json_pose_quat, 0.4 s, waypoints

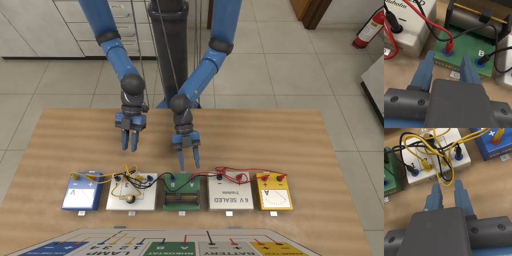R 469 -115 912, 72 -12 -69, -17 -99 0, 23. L 523 104 875, 80 16 -58, 19 -98 0, 45. Base. Camera 754 112 1577, -48 0 -88, -1 100 0
{"right": {"position": [0.469, -0.115, 0.912], "rotation": [0.033, 0.915, -0.078, 0.393], "gripper": 0.023}, "left": {"position": [0.523, 0.104, 0.875], "rotation": [0.046, -0.885, -0.085, -0.455], "gripper": 0.045}, "base": [0.000, 0.000, 0.000]}

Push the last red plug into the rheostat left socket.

{"right": {"position": [0.468, -0.115, 0.912], "rotation": [0.031, 0.915, -0.078, 0.395]}, "left": {"position": [0.452, 0.107, 0.933], "rotation": [0.045, -0.885, -0.084, -0.455], "gripper": 0.060}}
